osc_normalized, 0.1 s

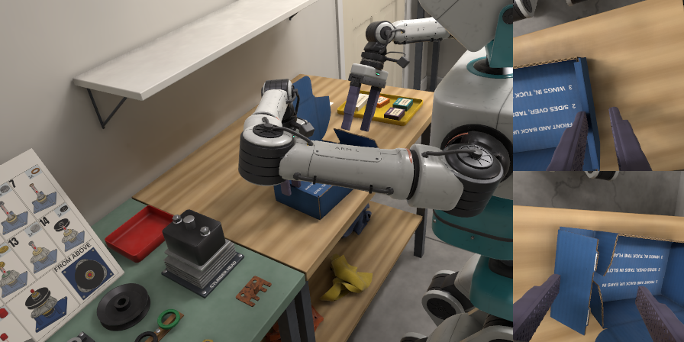R 432 -160 118, 6 48 -87, 11 87 48, 96. L 472 124 87, 0 -1 -100, 12 99 -1, 28. Base. Camera -83 849 761, 56 -61 -56, -79 -59 -15

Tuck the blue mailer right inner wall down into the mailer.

[-0.002, -0.011, -0.004, 0.018, -0.017, 0.000, -0.50, 0.000, 0.000, 0.000, 0.000, 0.000, 0.000, 0.55, 0.000, 0.000, 0.000]
